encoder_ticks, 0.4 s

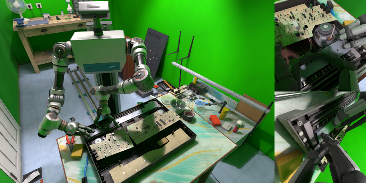R joints 16 16 -8 90 -111 91 94, 512 -106 65, 3 78 -62, -20 61 76, 0, tips 0 26 136, 23 9 155, 0 34 156, -23 9 155. L joints 84 3 -117 113 -151 89 25, 472 -13 62, 74 -6 -67, -15 -99 -7, 1, tips 0 12 129, 23 -99 131, 0 -7 131, -23 -101 131. Torso joints 649. Base. Camera 1162 116 882, -79 11 -61, 13 99 0
2228,2234,1960,3073,782,3086,3118,0,0,26,136,23,9,155,0,34,156,-23,9,155,3000,2080,716,3339,325,3066,2328,1,0,12,129,23,-99,131,0,-7,131,-23,-101,131,649,0,0,2048

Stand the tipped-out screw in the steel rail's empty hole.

2226,2233,1957,3072,777,3081,3114,0,0,31,131,23,-2,152,0,22,155,-23,9,155,2998,2081,714,3336,323,3063,2327,0,0,11,128,23,-99,131,0,-4,129,-23,-100,131,649,0,0,2048
